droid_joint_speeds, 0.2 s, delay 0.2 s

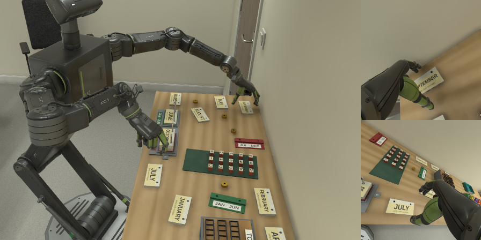R joints 106 46 -103 135 60 -81 93, 407 -126 146, -1 1 -100, 100 0 -1, 72, tips 15 3 125, 24 90 126, 7 90 125, -10 40 66, -22 39 59. L joints 88 58 -107 61 77 -41 37, 609 515 37, 0 0 -100, -93 -38 1, 96, tips 15 11 123, 24 -106 124, 6 -100 126, -10 -40 66, -21 -38 59. Torso joints 418. Base. Camera 830 -966 880, -30 78 -55, 93 37 3

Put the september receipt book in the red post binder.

[0.00, 0.00, 0.00, 0.00, 0.00, 0.00, 0.00, 0.24, 0.000, 0.000, 0.000, 0.000, 0.000, 0.000, 0.000, 0.000, 0.000, 0.000, 0.000, 0.000, 0.000, 0.000, 0.000, -0.08, -0.12, 0.03, -0.22, 0.08, 0.03, -0.07, 0.22, 0.001, -0.087, 0.008, 0.000, 0.087, 0.005, 0.001, 0.066, 0.002, 0.000, 0.000, 0.000, 0.000, 0.000, 0.000, 0.000, 0.000, 0.000, 0.00]
